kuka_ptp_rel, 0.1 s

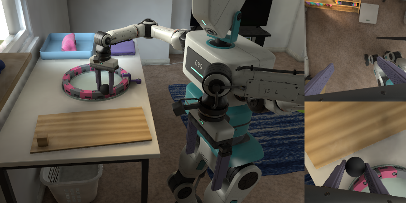R joints 70 77 -67 108 -94 93 -18, 406 -410 112, 1 0 -100, 74 -68 1, 54. L joints 2 119 15 122 123 -89 35, 320 353 276, 0 0 -100, 0 -100 0, 128. Torso joints 371. Base. Camera 663 817 821, -33 -78 -53, -93 36 3

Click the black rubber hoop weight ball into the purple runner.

R: PTP_REL {A1 -1.09, A2 4.42, A3 -0.10, A4 1.53, A5 1.09, A6 -1.72, A7 -1.45}
R: GRIP(44.3)
L: PTP_REL {A1 -0.09, A2 0.04, A3 0.03, A4 -0.05, A5 0.01, A6 0.04, A7 -0.03}
